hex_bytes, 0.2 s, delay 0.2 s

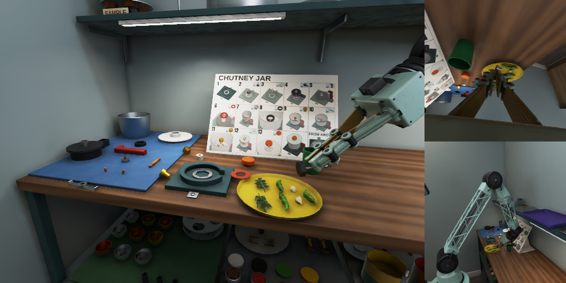R 252 191 463, -71 71 -6, 2 -6 -100, 6. Camera 266, 0 30 95, 100 -1 0

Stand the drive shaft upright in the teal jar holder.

6A67D88507FB99C861FF5
